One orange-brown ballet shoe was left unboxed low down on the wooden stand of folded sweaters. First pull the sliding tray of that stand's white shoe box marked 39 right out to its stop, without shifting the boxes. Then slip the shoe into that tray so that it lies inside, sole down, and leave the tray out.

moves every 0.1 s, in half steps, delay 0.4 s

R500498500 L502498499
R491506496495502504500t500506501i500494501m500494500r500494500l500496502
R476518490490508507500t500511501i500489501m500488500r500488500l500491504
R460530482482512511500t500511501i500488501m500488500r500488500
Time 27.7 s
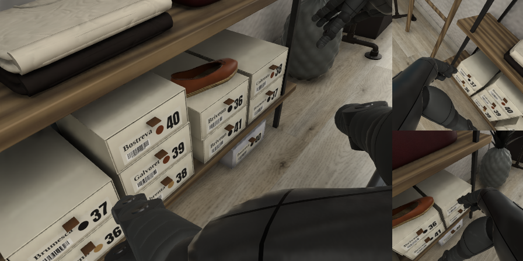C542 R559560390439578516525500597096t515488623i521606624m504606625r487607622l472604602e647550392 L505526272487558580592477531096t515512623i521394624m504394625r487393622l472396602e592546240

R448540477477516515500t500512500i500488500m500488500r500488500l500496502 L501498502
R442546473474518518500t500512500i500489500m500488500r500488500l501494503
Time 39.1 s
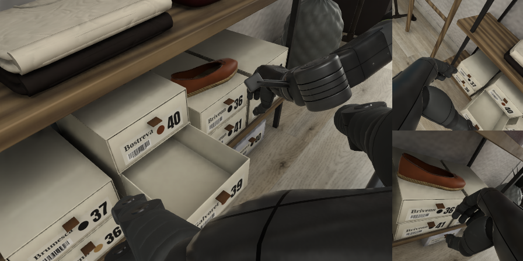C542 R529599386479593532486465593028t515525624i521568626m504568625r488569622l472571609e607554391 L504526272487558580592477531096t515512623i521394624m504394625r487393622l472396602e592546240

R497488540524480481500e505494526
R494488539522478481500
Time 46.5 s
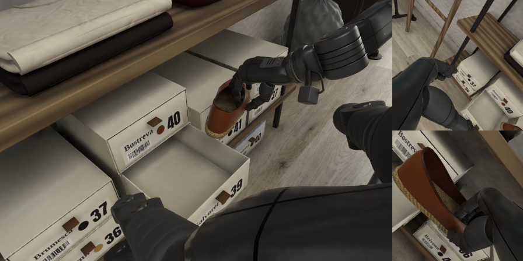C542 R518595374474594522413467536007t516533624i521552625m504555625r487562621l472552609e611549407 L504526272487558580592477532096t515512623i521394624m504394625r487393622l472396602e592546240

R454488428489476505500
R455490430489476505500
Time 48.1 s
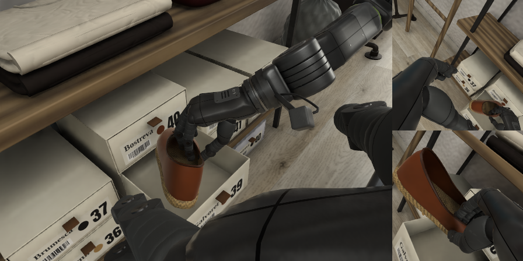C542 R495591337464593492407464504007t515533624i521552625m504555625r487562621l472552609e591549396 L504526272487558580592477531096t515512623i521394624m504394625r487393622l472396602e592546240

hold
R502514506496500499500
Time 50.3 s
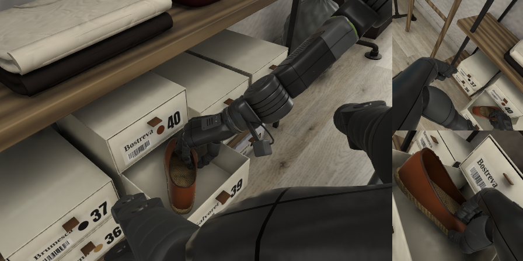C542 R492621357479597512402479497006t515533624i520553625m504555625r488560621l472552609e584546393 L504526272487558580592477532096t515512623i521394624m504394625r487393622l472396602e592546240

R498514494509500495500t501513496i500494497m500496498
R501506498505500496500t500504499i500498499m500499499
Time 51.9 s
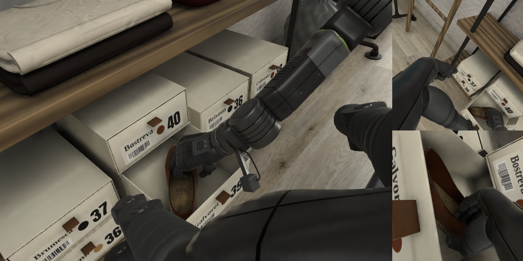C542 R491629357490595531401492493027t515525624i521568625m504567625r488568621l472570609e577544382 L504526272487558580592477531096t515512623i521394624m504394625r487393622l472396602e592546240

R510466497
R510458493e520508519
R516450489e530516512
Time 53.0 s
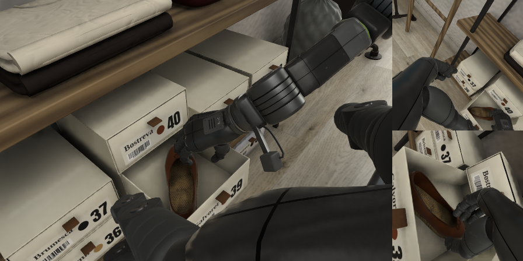C542 R499608352490595531401492492047t515516624i521578625m504578625r488579621l472581610e591550388 L505525272487558580592477531096t515512623i521394624m504394625r487393622l472396602e592546240

R561466458
R556472461
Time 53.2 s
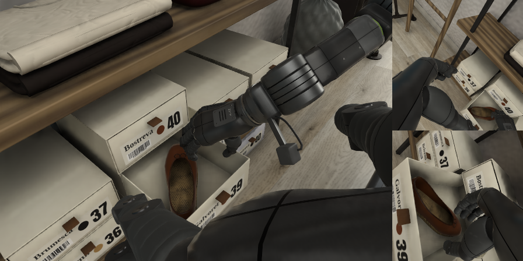C542 R504601348490595531401492493052t515513624i521580625m504580626r488581621l472583609e594552388 L504526272487558580592477531096t515512623i521394624m504394625r487393622l472396602e592546240

R544476471
R525486485
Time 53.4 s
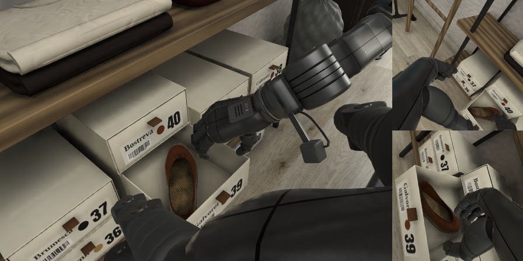C542 R511597343490595531401492492052t515513624i521580625m504580626r488581621l472583609e596552388 L504525272487558580592477531096t515512623i521394624m504394625r487393622l472396602e592546240

R509494493
hold
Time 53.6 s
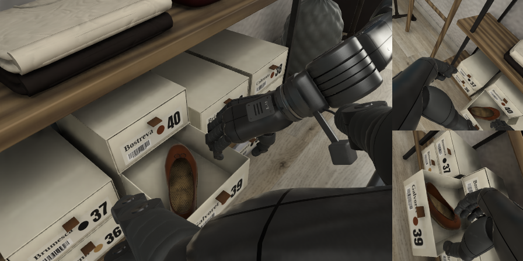C542 R517594339490595531401492492052t515513624i521580625m504580626r488581621l472583609e599553386 L505526272487558580592477531096t515512623i521394624m504394625r487393622l472396602e592546240

hold
hold
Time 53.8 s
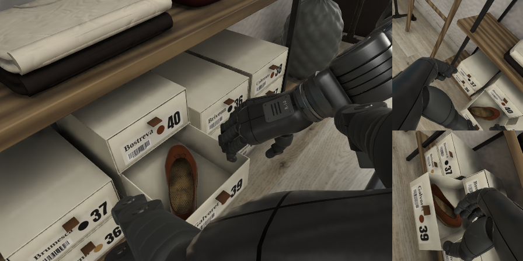C542 R521591336490595531401492493052t515513624i521580625m504580626r488581621l472583609e600554385 L505526272487558580592477531096t515512623i521394624m504394625r487393622l472396602e592546240

hold
hold
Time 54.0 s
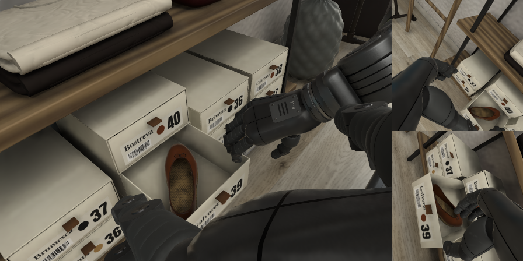C542 R522591336490595531401492493052t515513624i521580625m504580626r488581621l472583609e600554385 L504526272487558580592477531096t515512623i521394624m504394625r487393622l472396602e592546240

hold
hold
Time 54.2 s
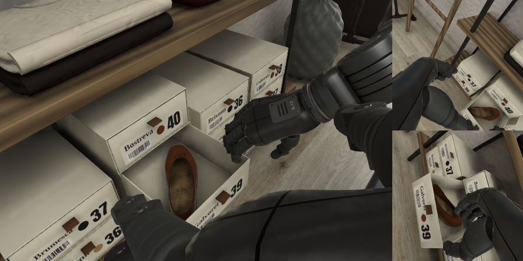C542 R521591336490595531401492492052t515513624i521580625m504580626r488581621l472583609e600554385 L504526272487558580592477531096t515512623i521394624m504394625r487393622l472396602e592546240

hold
hold
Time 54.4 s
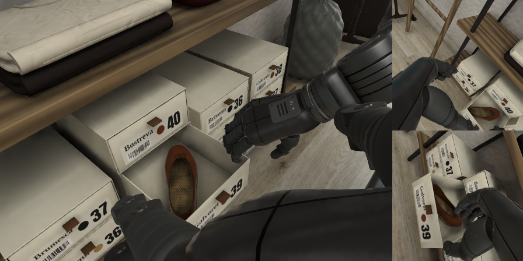C542 R521591336490595531401492492052t515513624i521580625m504580626r488581621l472583609e600554385 L504526272487558580592477531096t515512623i521394624m504394625r487393622l472396602e592546240

hold
hold
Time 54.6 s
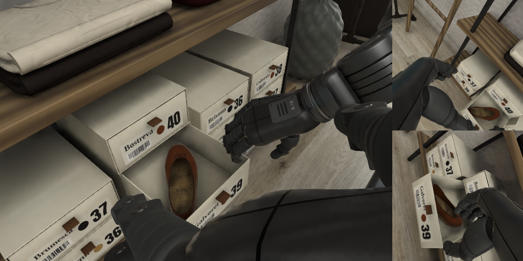C542 R521591336490595531401492492052t515513624i521580625m504580626r488581621l472583609e600554385 L504526272487558580592477531096t515512623i521394624m504394625r487393622l472396602e592546240

hold
hold
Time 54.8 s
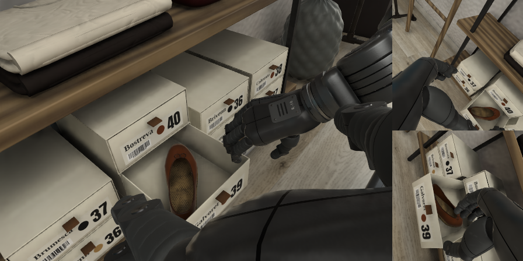C542 R521591336490595531401492492052t515513624i521580625m504580626r488581621l472583609e600554385 L504526272487558580592477531096t515512623i521394624m504394625r487393622l472396602e592546240

done
